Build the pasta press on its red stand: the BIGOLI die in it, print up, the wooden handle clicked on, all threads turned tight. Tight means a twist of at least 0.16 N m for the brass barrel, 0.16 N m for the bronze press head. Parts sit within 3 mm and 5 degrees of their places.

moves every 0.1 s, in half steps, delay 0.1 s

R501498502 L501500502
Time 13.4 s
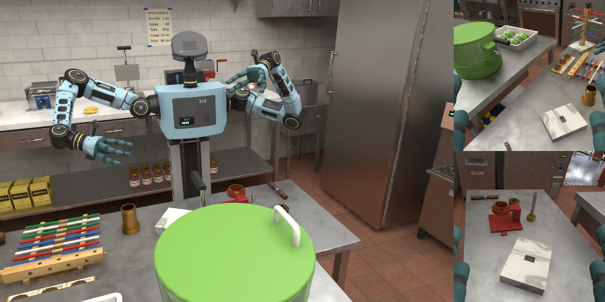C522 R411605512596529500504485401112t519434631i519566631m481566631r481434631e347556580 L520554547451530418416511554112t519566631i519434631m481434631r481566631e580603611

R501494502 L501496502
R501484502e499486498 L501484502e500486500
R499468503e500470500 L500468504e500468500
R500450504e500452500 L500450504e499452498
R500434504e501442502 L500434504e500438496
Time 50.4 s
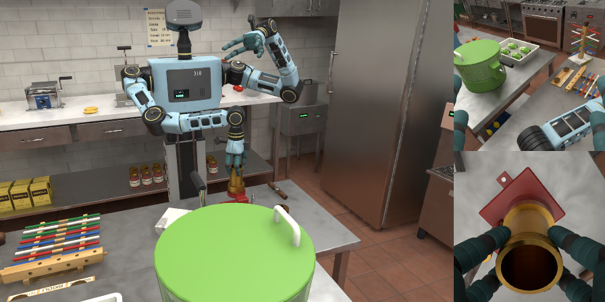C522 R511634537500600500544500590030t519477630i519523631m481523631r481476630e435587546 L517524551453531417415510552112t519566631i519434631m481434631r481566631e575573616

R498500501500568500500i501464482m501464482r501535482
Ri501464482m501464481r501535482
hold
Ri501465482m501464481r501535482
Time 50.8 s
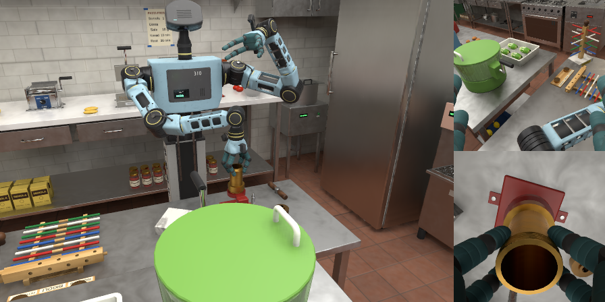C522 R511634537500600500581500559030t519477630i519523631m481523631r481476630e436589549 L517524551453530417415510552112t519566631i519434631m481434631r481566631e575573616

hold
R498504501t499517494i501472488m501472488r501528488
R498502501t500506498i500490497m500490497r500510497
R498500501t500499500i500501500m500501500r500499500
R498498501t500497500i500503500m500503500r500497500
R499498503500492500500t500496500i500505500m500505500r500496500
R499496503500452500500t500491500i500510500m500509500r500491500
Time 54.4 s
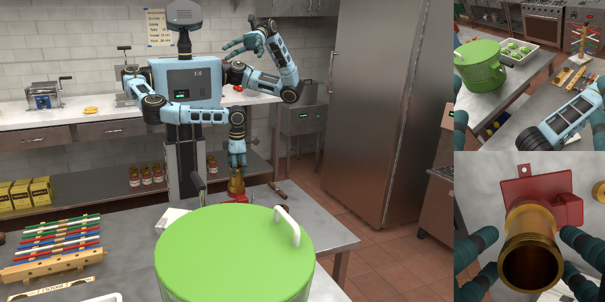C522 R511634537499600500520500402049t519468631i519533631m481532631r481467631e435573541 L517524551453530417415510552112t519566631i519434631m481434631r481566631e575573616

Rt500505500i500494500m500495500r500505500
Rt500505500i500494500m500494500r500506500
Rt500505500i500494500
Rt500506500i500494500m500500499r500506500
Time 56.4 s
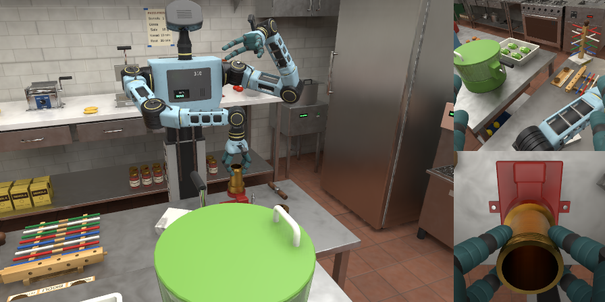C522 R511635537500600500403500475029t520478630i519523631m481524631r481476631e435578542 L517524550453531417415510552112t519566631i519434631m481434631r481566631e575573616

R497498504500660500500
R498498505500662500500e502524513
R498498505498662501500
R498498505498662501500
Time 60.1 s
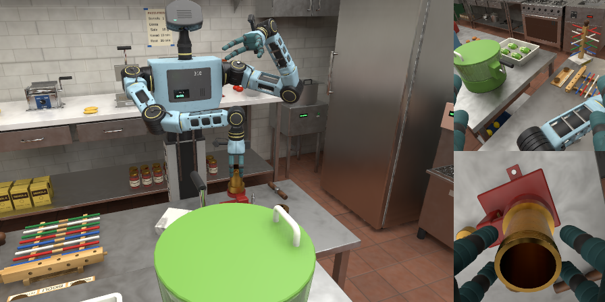C522 R511635537500600500491500600052t519466631i519534631m481534631r481465631e435584545 L517524551453530417415510552112t519566631i519434631m481434631r481566631e575573616

R498498501500338500500
R498498501500338500500
R496498502502338499500
R496498502502338499500
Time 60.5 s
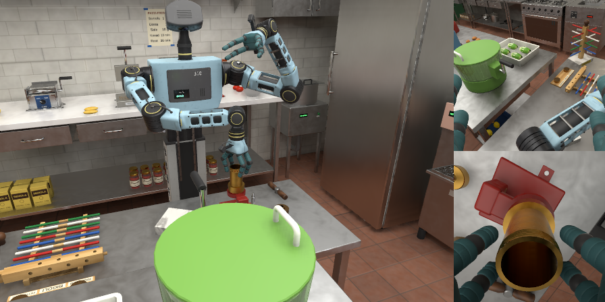C522 R511635537500600500419500559052t519466631i519534631m481534631r481465631e435581543 L517524551453530417415510552112t519566631i519434631m481434631r481566631e575573616

R496500502501338497500e499488494
R497500499501338497500
R498498501501338497500
R498498501499336498500
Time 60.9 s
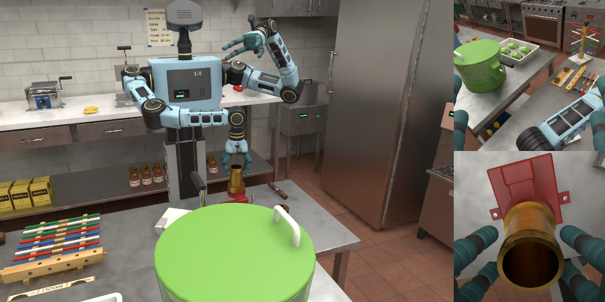C522 R511635537500600500403500477052t519466631i519534631m481534631r481465631e435578542 L517524551453530417415510552112t519566631i519434631m481434631r481566631e575573616

R496498502499336498500
R496498502500338500500
R496498502500338500500
R498498501500338500500
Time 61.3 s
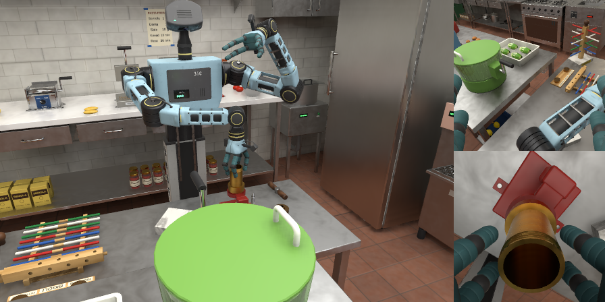C522 R511635537500600500454500411052t519466631i519534631m481534631r481465631e435575541 L517524551453530417415510552112t519566631i519434631m481434631r481566631e575573616

R498498501502338499500
R498498501502346499500
R496498502502386499500
R496500500500432500500
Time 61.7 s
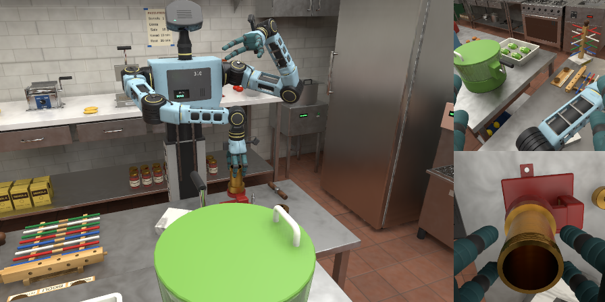C522 R511635537500600500537500407052t519466631i519534631m481534631r481465631e435572540 L517524551453530417415510552112t519566631i519434631m481434631r481566631e575573616

hold
hold
R498498501
hold
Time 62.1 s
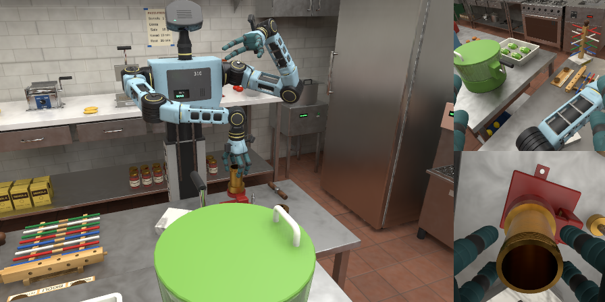C522 R511635537499600500562500422052t519466631i519534631m481534631r481465631e435572540 L517524551453530417415510552112t519566631i519434631m481434631r481566631e575573616

Rt500505500i500495500m500495500r500505500
hold
Rt500505500i500495500r500505500
Rt500505500i500495500m500495500r500505500
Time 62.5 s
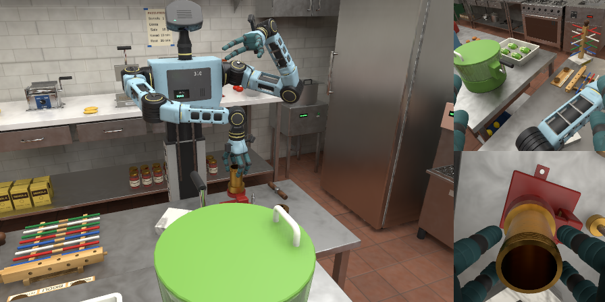C522 R511635537499600500563500422045t519470631i519531631m481531631r481469631e435572540 L517524551453530417415510552112t519566631i519434631m481434631r481566631e575573616

Rt500505500i500495500m500495500r500505500
Rt500505500i500495500r500505500
Rt500505500i500495500m500495500r500505500
Rt499500500i500495500m500501500r500499500
Rt500505498i500492498m500492498r500508498
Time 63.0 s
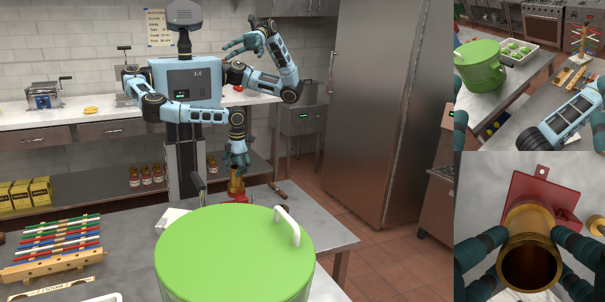C522 R511635537499600500563500422034t519475631i519525631m481527631r481473631e435572540 L517524551453530417415510552112t519566631i519434631m481434631r481566631e575573616

Rt500515495i500477492m500477492r500523492
Rt500523491i500467485m500466486r500534485
R496498502t500518494i500474489m500474490r500527490
R496498502500506500500i500473489m500474490r500527489
R496498502500544500500i500473488m500473489r500528489e502510504
R496498502500588500500t499518494i500472488m500472489
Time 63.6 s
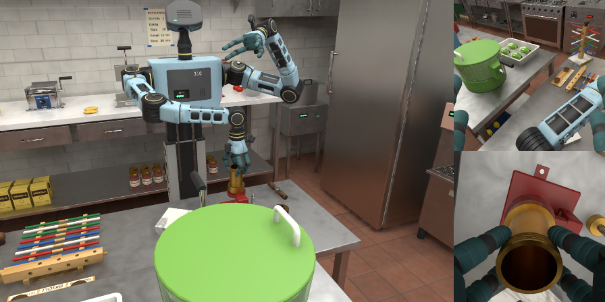C522 R511635537499600500562500422030t519477630i519523631m481524630r481475630e435572540 L517524551453530417415510552112t519566631i519434631m481434631r481566631e575573616

R496498502500624500500i500471487r500529488
R496498502500642500500t499520493i500469486m500470487r500531487
R497498504500650500500t499522491i500466483m500466484r500534484
R497498504500652500500t500523490i500464481m500464482r500536482
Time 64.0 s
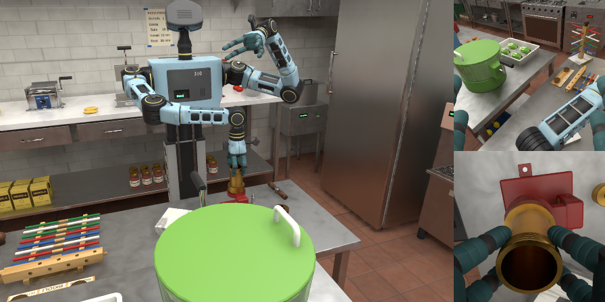C522 R511635537499600500514500401030t519477630i519523631m481524630r481475630e435574541 L517524550453530417415510552112t519566631i519434631m481434631r481566631e575573616

R497498504500652500500
R497498504498652501500m500464483e502518508
R497498504498652501500t499522491
R497498504498652501500
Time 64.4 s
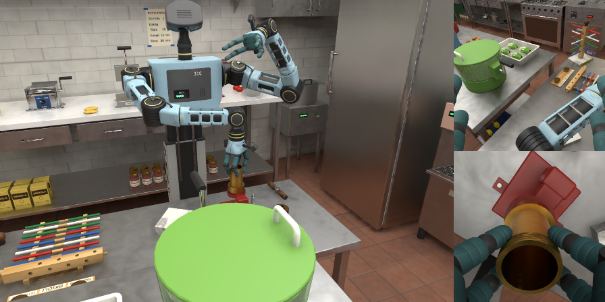C522 R511635537500600500439500421029t520478630i519523631m481524630r481476630e435575541 L517524550453531417415510552112t519566631i519434631m481434631r481566631e575573616

R497498504500652500500
R497498504500652500500
R498498505500652500500
R498498505500652500500e503522510
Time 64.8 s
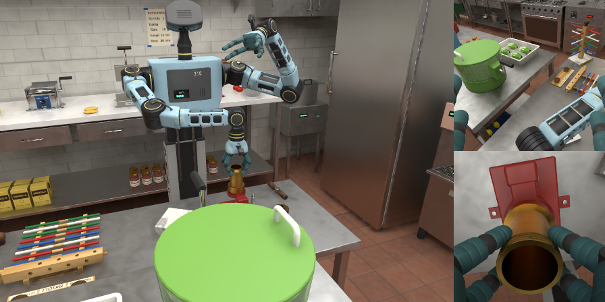C522 R511635537500600500401500490029t519478630i519523631m481524630r481476630e435578542 L517524550453531417415510552112t519566631i519434631m481434631r481566631e575573616

R498498505498652501500
R498498505498652501500
R498498505498652501500
R500498504500652500500
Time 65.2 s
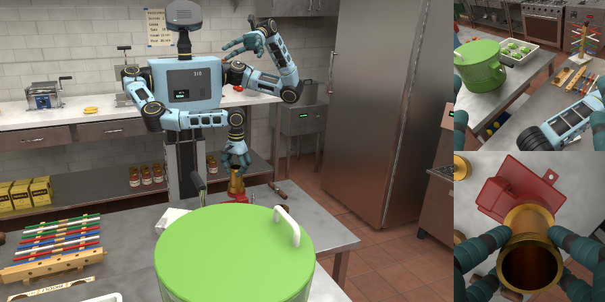C522 R511635537500600500424500565029t519478630i519523631m481524630r481476630e435581543 L517524550453531417415510552112t519566631i519434631m481434631r481566631e575573616

R500498504500652500500
R500498504500650500500e506524517
R500498504500632500500
R500498504500608500500
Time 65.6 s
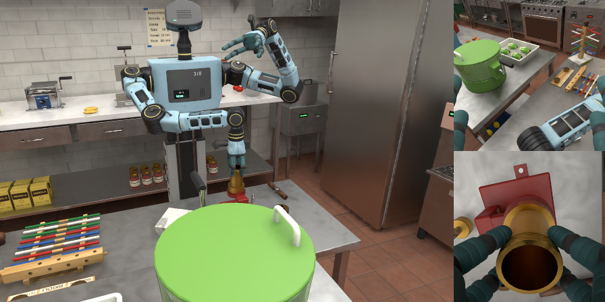C522 R511635537500600500494500600029t519478630i519523631m481524630r481476630e435584545 L517524551453531417415510552112t519566631i519434631m481434631r481566631e575573616

R499498503500572500500
hold
hold
hold
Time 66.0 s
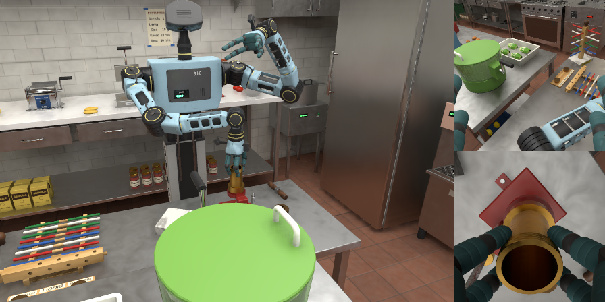C522 R511635537500600500539500592029t519478630i519523631m481524630r481476630e435587546 L517524551453530417415510552112t519566631i519434631m481434631r481566631e575573616

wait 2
Rt499517494i500472488m500472489r500528489
Rt500506498i500490497m500490497r500510497
Rt500499500i500501500m500501500r500499500
Rt500497500i500503500m500503500r500497500
Rt500496500i500505500m500505500r500495500
R499498503t500491500i500511500m500510500r500491500
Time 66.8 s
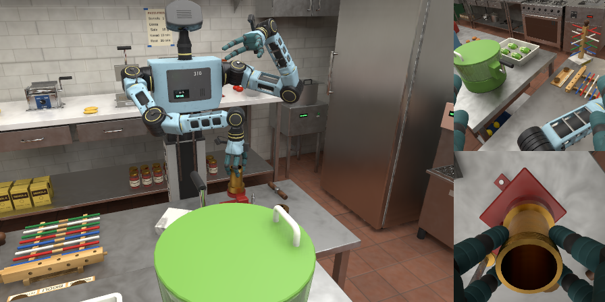C522 R511635537500600500541500591034t519475630i519525631m481526631r481474630e435587546 L517524551453530417415510552112t519566631i519434631m481434631r481566631e575573616

Rt499490501i500511500m500507500r500490500
Ri500507500r500494500
Rt500498500i500502500r500498500
hold
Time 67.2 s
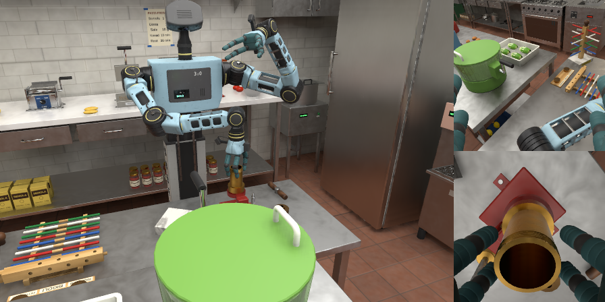C522 R511635537500600500542500591054t519465631i519535631m481534631r481465630e435587546 L517524551453530417415510552112t519566631i519434631m481434631r481566631e575573616

Rt500501500
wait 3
R496494502
R496468502
R497438499499494498500
R498410487498468492500
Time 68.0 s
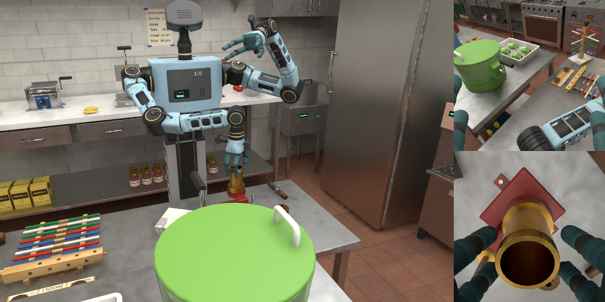C522 R511633537500600500542500591053t518465631i519535631m481534631r481465630e435586546 L517524551453530417415510552112t519566631i519434631m481434631r481566631e575573616

R499398476495436485500
R498408465489404479500
R500426460485384474500
R499446458478374475500
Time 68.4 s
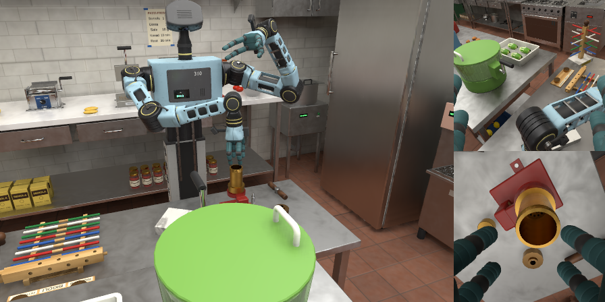C522 R512619534508600498510501599053t518465631i519535631m481534631r481465630e433581542 L517524551453530417415510552112t519566631i519434631m481434631r481566631e575573616

R501460457474370475500
R501472457469368478500e460488478
R501480459466368481500
R500488460462370483500
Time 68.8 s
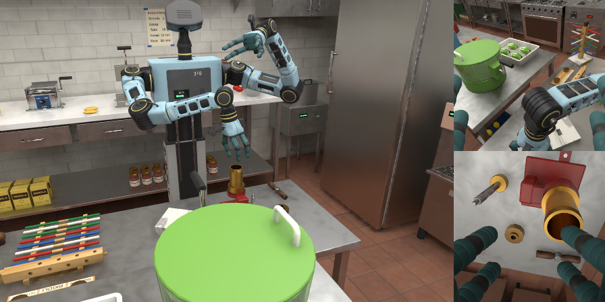C522 R513613527523597496446516582053t518465631i519535631m481534631r481465630e426577537 L517524551453530417415510552112t519566631i519434631m481434631r481566631e575573616

R500494460461372484500
R499500458456372484500
R499504458454374485500
R500510460450374485500
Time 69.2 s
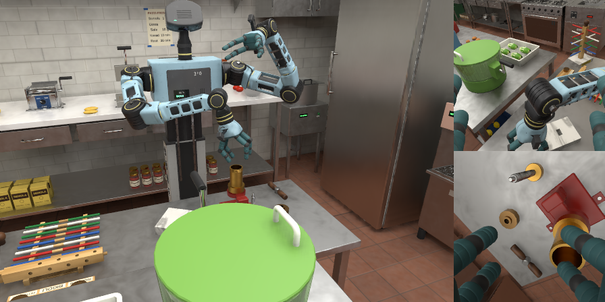C522 R513612520534594496409534525053t518465631i519535631m481534631r481465630e421576535 L517524551453530417415510552112t519566631i519434631m481434631r481566631e575573616

R500516460448376486500
R500526460445378485500
R500532460444378483500
R500542460442380483500
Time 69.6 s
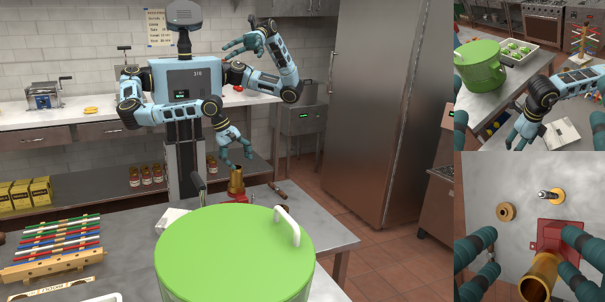C522 R514615514544590496419538456053t518465631i519535631m481534631r481465630e416575534 L517524551453530417415510552112t519566631i519434631m481434631r481566631e575573616

R501554462439382482500
R499572462438384480500
R498586465437390478500
R498592470447408480500
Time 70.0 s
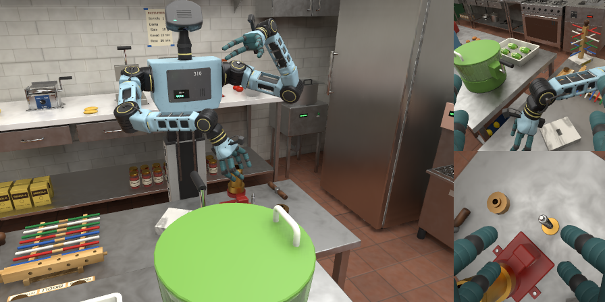C522 R515624508553585500466522408053t518465631i519535631m481534631r481465630e413578534 L517524551453530417415510552112t519566631i519434631m481434631r481566631e575573616

R498588479458430483500
R498564487472456489500
hold
hold
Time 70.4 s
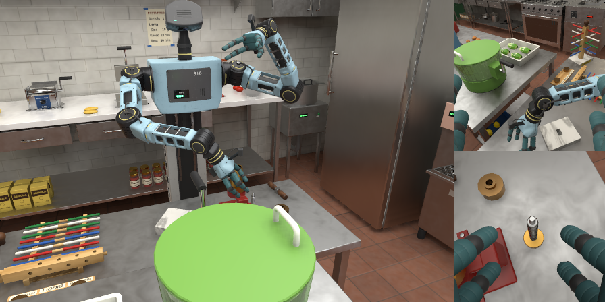C522 R515636504560580504503502400053t518465631i519535631m481534631r481465630e414584536 L517524550453531417415510552112t519566631i519434631m481434631r481566631e575573616

hold
hold
hold
R521506501t500506500i500494500m500494500r500506500
R540516500t500502500i500496500m500496500r500504500
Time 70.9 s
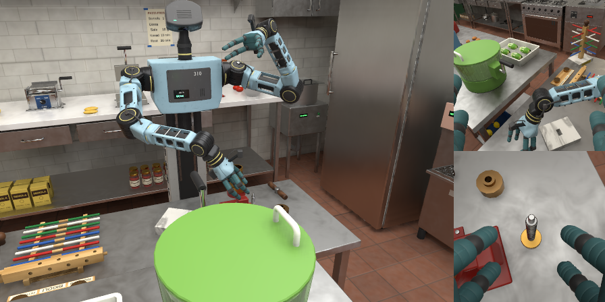C522 R515637504560580503505500400053t518465631i519535631m481534631r481465630e414585537 L517524551453530417415510552112t519566631i519434631m481434631r481566631e575573616

R540534500t500511498i500484497m500484497r500516497
R528552502t500505500i500495500m500496500r500505500
R510562502i500496501m500496501r500504501
R501562502t500501501i500498501m500499501r500502501
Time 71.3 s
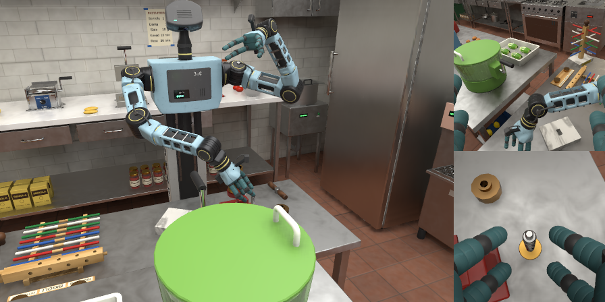C522 R521643504560580504506500400035t518474630i519525630m481524630r481475630e421586539 L517524551453530417415510552112t519566631i519434631m481434631r481566631e575573616

R496546502t500511497i500482495m500483495r500518495
Rt500502500i500499500m500499500r500501500
Rt500508498i500489497m500489497r500510497
Rt500496502i500508502m500508503r500492503
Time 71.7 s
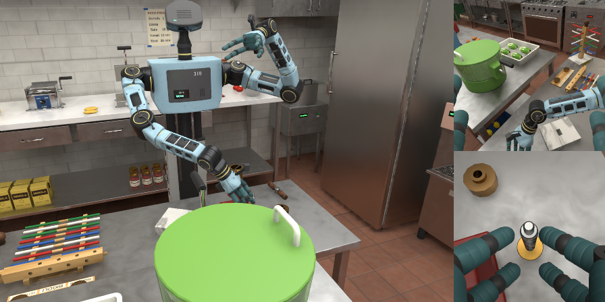C522 R521650504560580503505500400022t518479630i519517629m481518629r481482629e424588542 L517524551453530417415510552112t519566631i519434631m481434631r481566631e575573616

Rm500506502r500494502
hold
hold
hold
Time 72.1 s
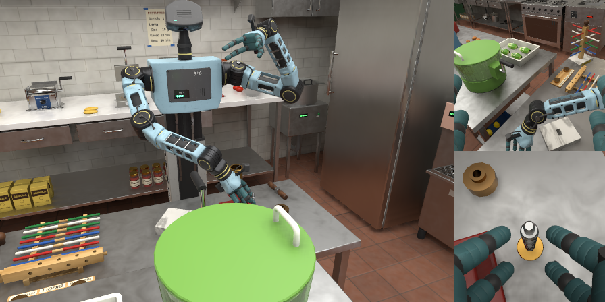C522 R521650504560580503505500400031t518476631i519523631m481523631r481477631e425589542 L517524551453530417415510552112t519566631i519434631m481434631r481566631e575573616

R496496502
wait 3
Rt500505500i500496500m500495500r500505500
hold
Rt500506500i500496500m500495500r500505500
Rt500506500i500496500m500495500r500505500
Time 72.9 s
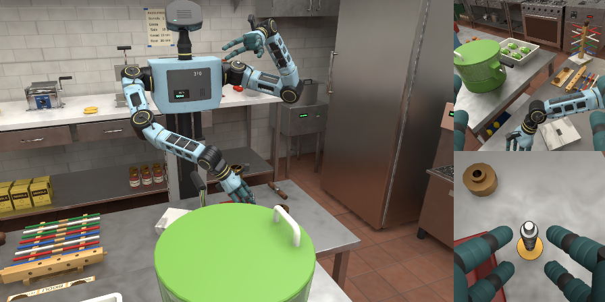C522 R521650504560580503505500400026t518480631i519521631m481521631r481479631e424589542 L517524551453530417415510552112t519566631i519434631m481434631r481566631e575573616

Rt500505500i500496500m500495500r500505500
Rt500506500i500496500m500495500r500505500
Rt500506500i500496500m500495500r500505500
Rt500503500i500496500m500495500r500505500
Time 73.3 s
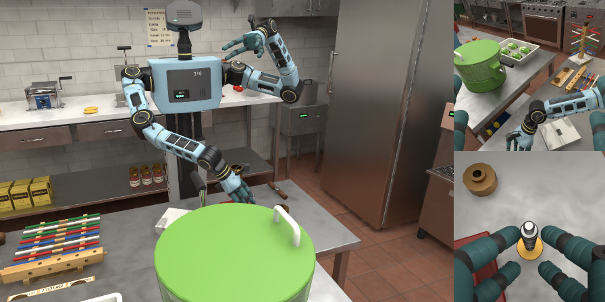C522 R521650504560580503505500400015t518486631i519517631m481515631r481485631e424589542 L517524551453530417415510552112t519566631i519434631m481434631r481566631e575573616

Rt500499499i500496500m500495500r500505500
Ri500501500m500495500r500505500
Ri500501500m500495500r500505500
Rm500495500r500505500
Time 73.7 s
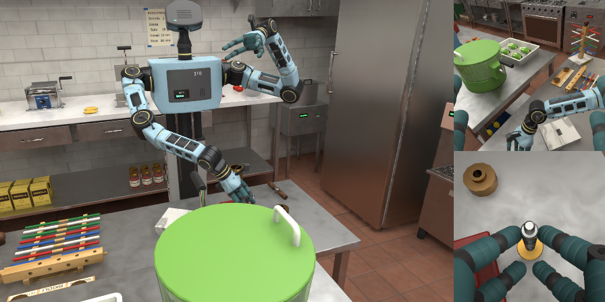C522 R521650504560580503505500400012t518486631i519515631m481510631r481490631e424589542 L517524551453530417415510552112t519566631i519434631m481434631r481566631e575573616

Ri500499500m500499500r500501500
Rt500509496i500485494m500487493r500513493
Rt500518492i500472486m500475484r500525484
Rt500523488i500465478m500467476r500533476
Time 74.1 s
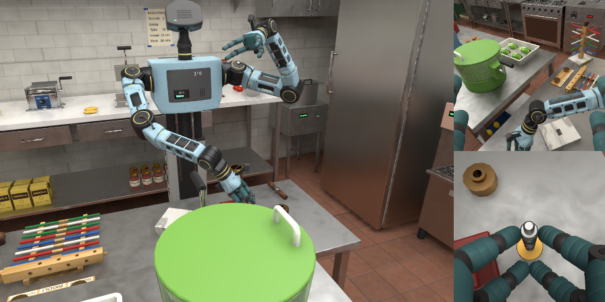C522 R521650504560580503505500400011t518487630i519514631m481506631r481493631e424589542 L517524551453530417415510552112t519566631i519434631m481434631r481566631e575573616

R496494502t500522488i500467479m500469477r500531477
R496480502t500522488m500469477r500531477
R496460502
R496424505
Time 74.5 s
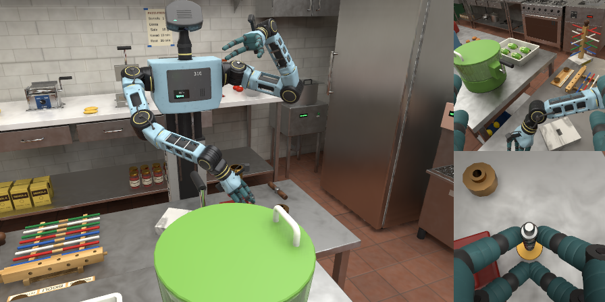C522 R521650504560580503505500400007t518488630i519512630m481505630r481495630e424588542 L517524550453530417415510552112t519566631i519434631m481434631r481566631e575573616

R492392511499502498500
R485360519499506498500
R479342529500508500500e444452466
R473332539502512499500
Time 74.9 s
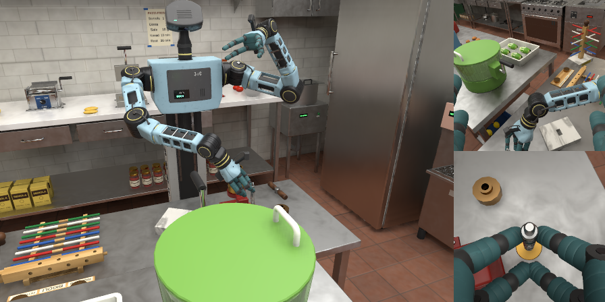C522 R521636505560580502504500400007t518488630i519512630m481505630r481495630e419584537 L517524550453530417415510552112t519566631i519434631m481434631r481566631e575573616

R468330548502516499500
R461336560500522500500
R451344572500528500500
R441364591500536500500
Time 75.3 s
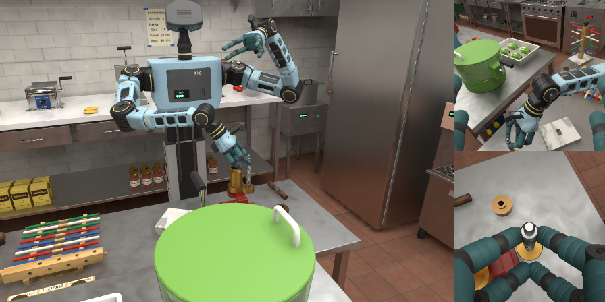C522 R517611511560580498496500400007t518489630i519512630m481505630r481495630e410576532 L517524550453530417415510552112t519566631i519434631m481434631r481566631e575573616

R431388607502542499500
R423426622502546499500
R417462632502548499500
R420500626500544500500e474506502
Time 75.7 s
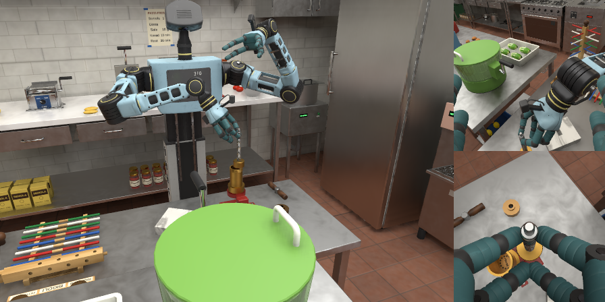C522 R507593525559580485476500403007t518489630i519512630m481505630r481495630e401569530 L517524551453530417415510552112t519566631i519434631m481434631r481566631e575573616

R427524613500538500500
R443534587500528500500
R459532561502520499500
R476522537
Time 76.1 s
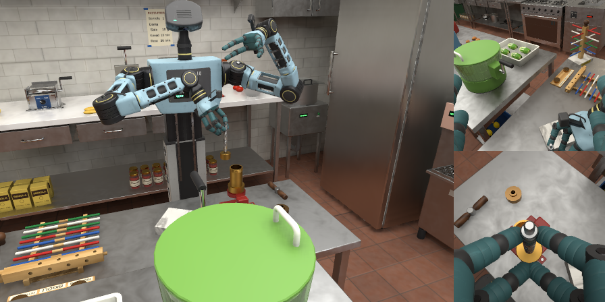C522 R496595543554579473456499410007t518489630i519512630m481505630r481495630e397570530 L517524551453530417415510552112t519566631i519434631m481434631r481566631e575573616

hold
hold
hold
hold
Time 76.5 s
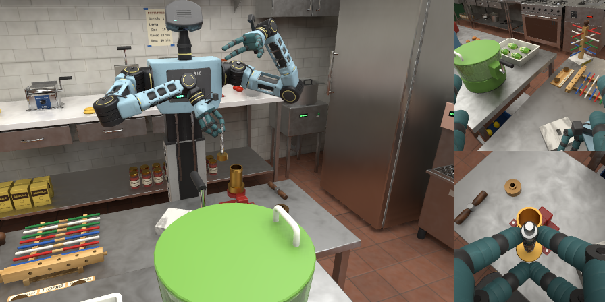C522 R493598547553580471452500412007t518489630i519512630m481505630r481495630e397572531 L517524550453530417415510552112t519566631i519434631m481434631r481566631e575573616

hold
hold
R504498498
R512498494
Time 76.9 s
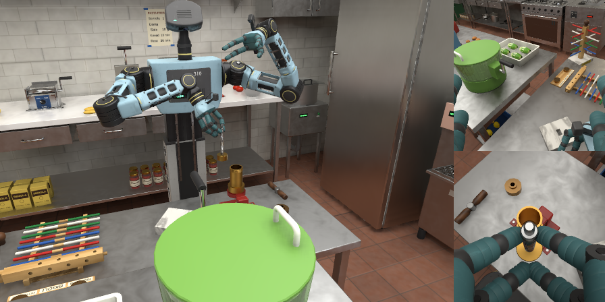C522 R493598547553580471452500412007t518489630i519512630m481505630r481495630e397572531 L517524550453530417415510552112t519566631i519434631m481434631r481566631e575573616

R529502483
R544504476
R555506467
R558508468
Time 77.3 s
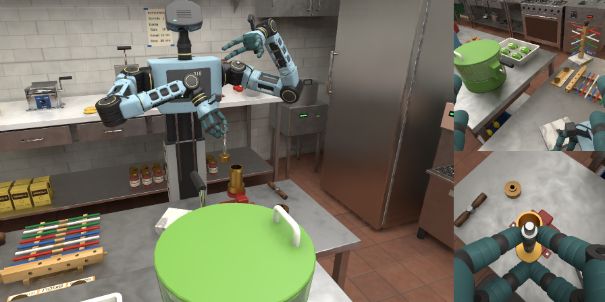C522 R497599545553580471452500412007t518489630i519512630m481505630r481495630e400572531 L517524551453531417415510552112t519566631i519434631m481434631r481566631e575573616

R549508473
R535508480
R519508488
R507510496
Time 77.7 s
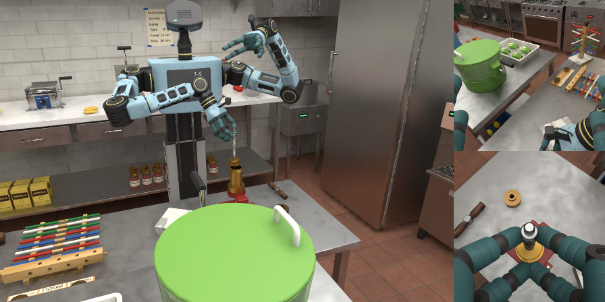C522 R506600540553580471452500412007t518489630i519512630m481505630r481495630e406572531 L517524550453531417415510552112t519566631i519434631m481434631r481566631e575573616

R502518499
R498522501
R496520502
hold
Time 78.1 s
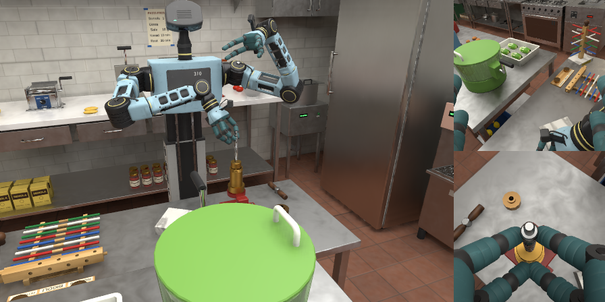C522 R507603539553580471452500412007t518489630i519512630m481505630r481495630e407573531 L517524551453530417415510552112t519566631i519434631m481434631r481566631e575573616

hold
hold
hold
R497526504
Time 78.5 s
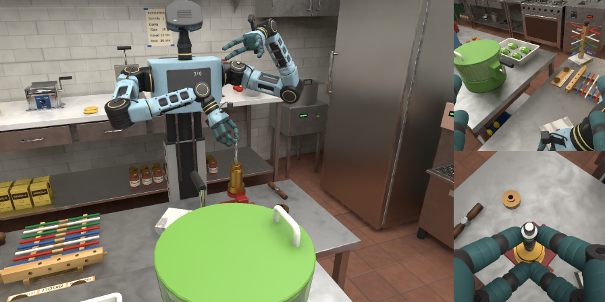C522 R507605539553580471452500412007t518489630i519512630m481505630r481495630e406574532 L517524551453530417415510552112t519566631i519434631m481434631r481566631e575573616

R497556504
R497584504
R497594504
R497582504
